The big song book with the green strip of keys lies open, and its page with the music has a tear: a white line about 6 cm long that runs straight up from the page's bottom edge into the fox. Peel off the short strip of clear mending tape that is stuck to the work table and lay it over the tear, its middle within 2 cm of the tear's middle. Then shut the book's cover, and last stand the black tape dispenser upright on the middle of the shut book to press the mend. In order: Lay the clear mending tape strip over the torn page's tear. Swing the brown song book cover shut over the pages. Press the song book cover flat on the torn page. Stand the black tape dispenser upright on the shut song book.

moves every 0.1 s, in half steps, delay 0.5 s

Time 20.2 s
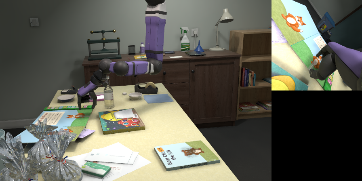C516 R434616587496599516403500475028t515516621i515581623m506536586r491532578l482532569e523575631

R506492446517468509500
R511490441519468510500
R513490439519468510500
R520490433521468510500
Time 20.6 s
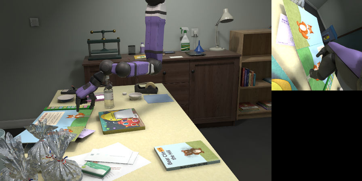C516 R433615578483596524412497452028t515515621i515580623m506536586r491532578l482532570e522575629

R522490434523470510500
R524488430523470510500
R524490432523470510500
R524492432523470510500
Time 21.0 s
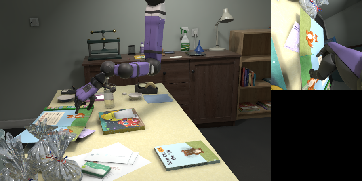C516 R434613567471590531426499433028t515515621i515580623m506536586r491532578l482532570e521575625

R522496430523470510500
R522500426523470510500
R522502426523470508500
R523504422523470508500
